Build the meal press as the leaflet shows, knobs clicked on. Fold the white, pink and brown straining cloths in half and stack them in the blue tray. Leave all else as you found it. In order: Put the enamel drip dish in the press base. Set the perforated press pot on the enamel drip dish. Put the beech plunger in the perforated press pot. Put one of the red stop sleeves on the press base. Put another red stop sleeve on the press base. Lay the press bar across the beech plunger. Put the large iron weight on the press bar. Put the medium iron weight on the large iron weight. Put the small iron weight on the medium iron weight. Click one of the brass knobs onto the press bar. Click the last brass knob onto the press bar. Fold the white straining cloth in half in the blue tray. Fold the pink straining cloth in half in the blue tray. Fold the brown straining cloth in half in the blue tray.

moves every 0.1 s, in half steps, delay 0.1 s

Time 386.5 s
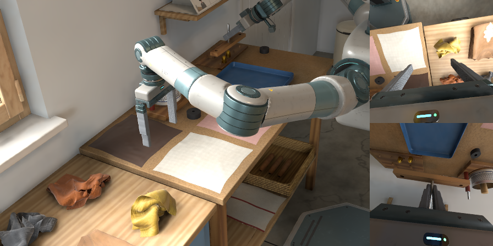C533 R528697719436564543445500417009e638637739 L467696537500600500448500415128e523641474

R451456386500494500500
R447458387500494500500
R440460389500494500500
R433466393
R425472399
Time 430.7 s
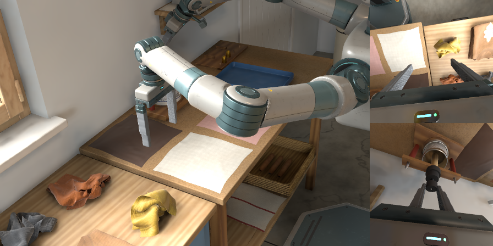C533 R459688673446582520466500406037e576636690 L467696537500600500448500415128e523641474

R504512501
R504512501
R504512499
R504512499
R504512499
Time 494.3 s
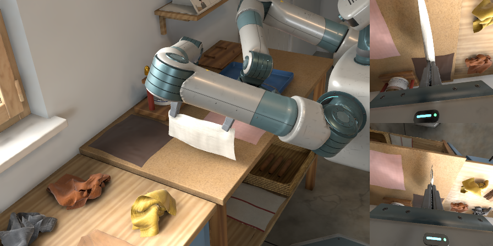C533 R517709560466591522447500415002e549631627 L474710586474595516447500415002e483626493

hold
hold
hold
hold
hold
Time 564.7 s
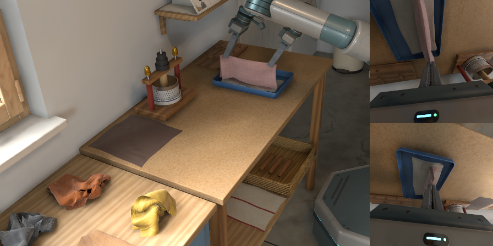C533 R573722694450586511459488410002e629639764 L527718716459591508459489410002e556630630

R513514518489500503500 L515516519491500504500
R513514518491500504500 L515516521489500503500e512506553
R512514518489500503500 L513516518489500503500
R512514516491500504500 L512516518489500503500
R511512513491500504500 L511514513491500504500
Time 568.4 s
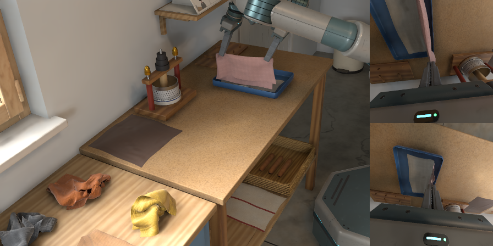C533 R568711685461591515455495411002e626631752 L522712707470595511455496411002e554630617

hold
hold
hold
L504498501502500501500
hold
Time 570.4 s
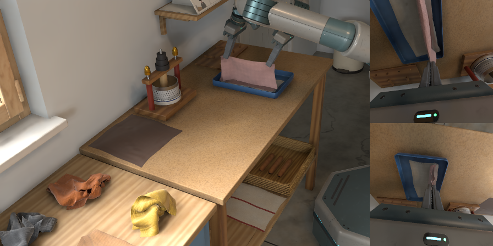C533 R571719689464591520445496417002e624635752 L528719716472595515446498416002e553634623

R513512518495504503500 L518514524495508503500
R515512519495502503500 L516514523495504505500
R515512519495500503500 L516514523495502505500
R515512519495500505500 L517512521495500505500
R513512518493500504500 L517512521495500505500
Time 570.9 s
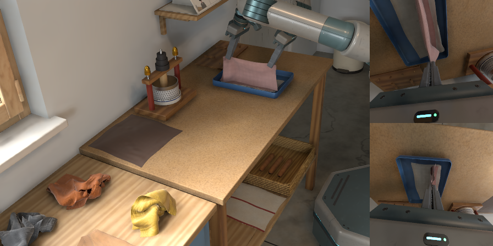C533 R573722693462591517444492418002e626637757 L531722721471595514443494418002e554635629

R513514518492500506500 L515514521492500506500
R512514518492500506500 L515516521492500506500e512502551
R512514516492500506500 L513516518490500507500
R512512516492500506500 L513514518491500508500
R513512514493500504500 L512512516492500506500
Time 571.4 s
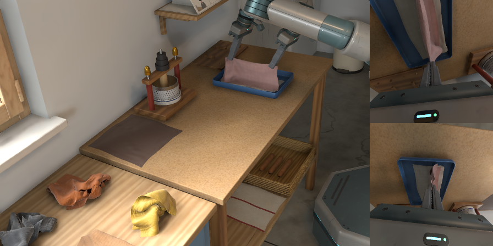C533 R575725696459590513444486418002e629640764 L533726725467594508444487418002e556635637

R511510512493500504500 L511512513492500506500
R508508509 L509510511
R507506506495500503500 L508508509495500503500
R505504505
L505500504498500501500
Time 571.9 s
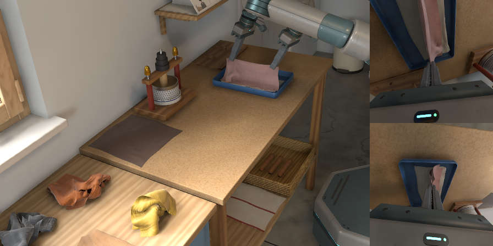C533 R576727698456590509444481419002e631642769 L535728727464593504444482419002e558636644

L504498501
hold
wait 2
R504500501497500503500 L502500501498500501500
R505504504496500505500 L505504504495500503500
R507510510492500506500 L506510508492500506500
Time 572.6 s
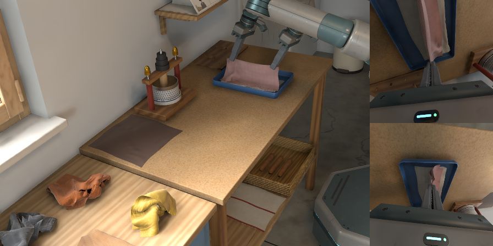C533 R577728699456589508445480419002e632643770 L535728727464593503444481419002e558636645

R510514515490498507500e523524542 L509514511489500509500
R513518518485498510500e531530551 L511518513487498511500
R515520519484498512500e535540558 L512520516482498512500
R515522519482498513500e539548559 L512522516482498513500
R515524519482498513500e543556562 L512524516482498513500
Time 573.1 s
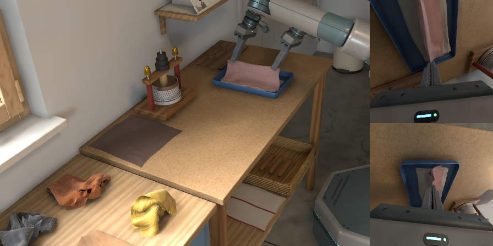C533 R578731701451587502447471420002e636647777 L536731729459591496446472420002e561637653

R513524518482498513500 L512524516482498513500
R513524518482498512500 L513524514482500513500
R512526516482498512500 L512524516482500513500
R512524516480500513500 L511524513482500513500
R511526513482500513500 L511524513482500512500
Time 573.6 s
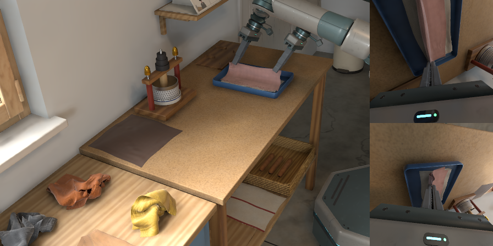C533 R581736705444582491451458424002e644658789 L538736733451586485450458424002e568641666

R511524512482500512500 L509524511482500512500e527544551
R510522509485500510500 L508520509485500510500e522546546
R507518506487500509500 L507518506487500509500e515548535
R505516504490500507500 L505514505491500508500
R503510503492500506500 L503510503492500506500
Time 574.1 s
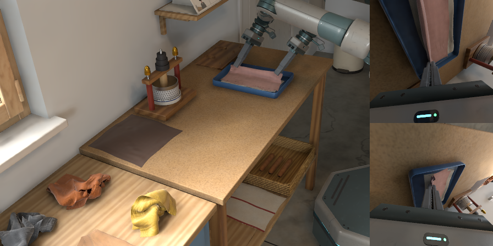C533 R582740708438576482454446430002e653670797 L540741735445580475453446430002e573648676

R502506501 L504506501
hold
hold
hold
hold
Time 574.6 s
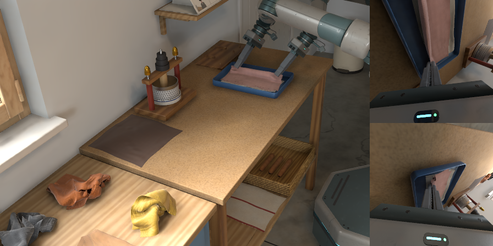C533 R583742709436574479456442432002e656674799 L540743736443577472455442432002e574651679

hold
L499498496
R499498496
L498498493
L499498496
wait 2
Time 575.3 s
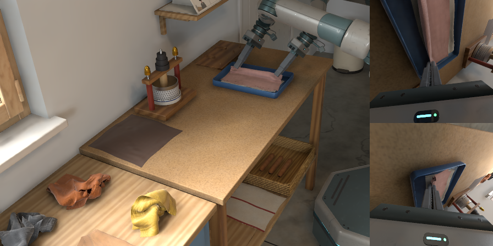C533 R582742708436574479456442432002e656674799 L540743736443577472455442432002e574651679

R505498504 L505498504
R509498507501498498516 L508498509500498500516
hold
R505498504 L507498504
hold
R501500498500500500500
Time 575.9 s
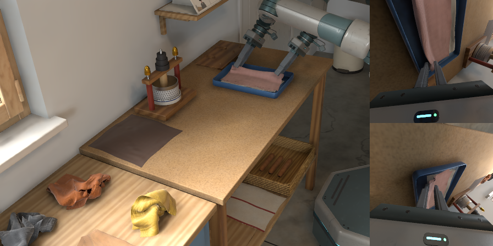C533 R583742710437574478456442431018e657673800 L541743737443577472455442432018e575652680

hold
R501498498 L501496498
R503490503 L503490503
R506482508 L506482508
R511470513 L511468513
R515458519501500498505 L514456516502500499505
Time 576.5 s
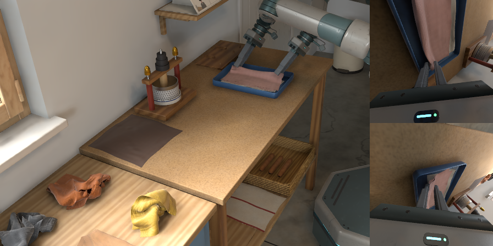C533 R584741710437574478456442431018e658672800 L541742738443578472455442432018e575652680

R518446516505500495500e513434506 L517444513507500496500
R518438509510498493503e498414491 L517438505512498493504
R516436496517498490500 L513436491518498488500
R513440485522498488503 L510440480521498485500
R510446480523498486500 L505444476523498486500
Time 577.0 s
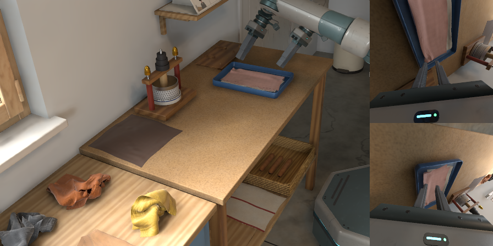C533 R587732713439577481454446429026e660660801 L544732740446580475454447429027e575645678

R508454479520498487500 L505454476520496487503e469462439
R507462483518498488500 L505462481515498490500
R508472488513498491500 L506472485512498493500
R505480491 L505480491
hold
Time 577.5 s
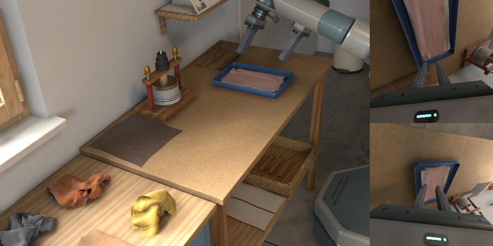C533 R588723710446583491452460422029e653645792 L545724736453587486451461422030e569637666

L501496496501500498500
hold
L501498498
hold
hold
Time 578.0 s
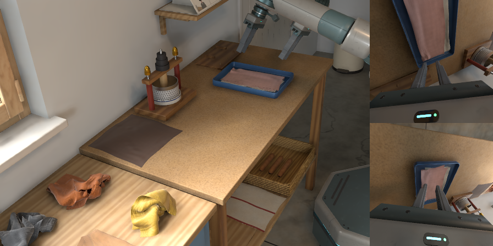C533 R588722709447584492451462421029e652643791 L545723736454588487451462421030e568636664

B500504500
B501511500
B501520500
B502528500
B502536501
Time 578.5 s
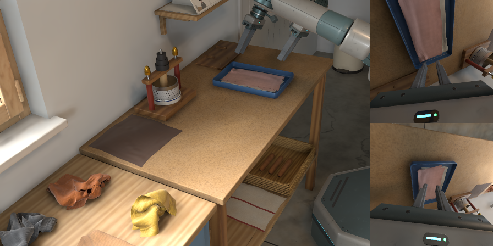C533 R585722705447584491452461422029e649643788 L542723732454588486451462422030e566636661

B503543501
B503550500
B504555500
B504560501
B505565501
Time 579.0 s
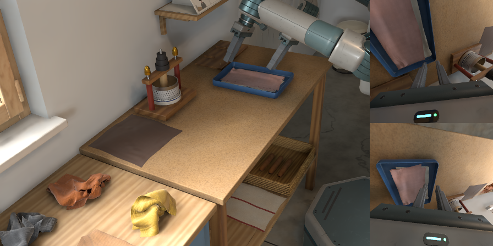C533 R570722684447584492452462421029e635643769 L527723710454588486451462421030e552636641

B505568501
B505571501
B504572501
B504573501
B505572501
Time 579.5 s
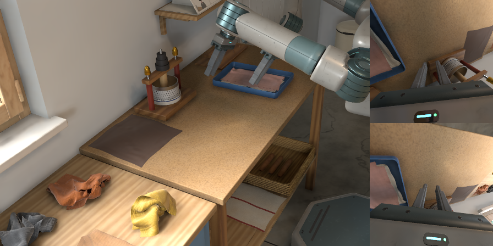C533 R548722654447584491452462421029e614643739 L505723680454588486451462421030e531636612

B505571501
B505568501
B504565501
B504561500
B503556500
